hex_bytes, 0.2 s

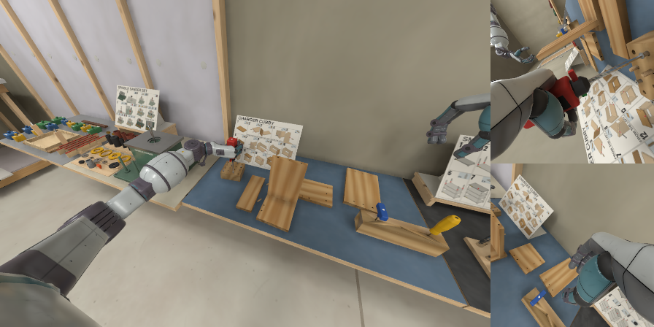R 547 230 377, 1 100 1, 0 -1 100, 46, tips 21 24 153, 30 91 155, 6 91 154. L -25 473 767, 60 8 80, -80 5 60, 0, tips 15 -39 151, 28 -43 134, 8 -39 98. Base. Head 22 38. Camera 1447, 0 62 79, 100 0 0

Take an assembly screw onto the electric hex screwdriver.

8008008008008008009C38008008008008008008008008007C17F87F5800800800FFF800800800800800800800800800800800800800800
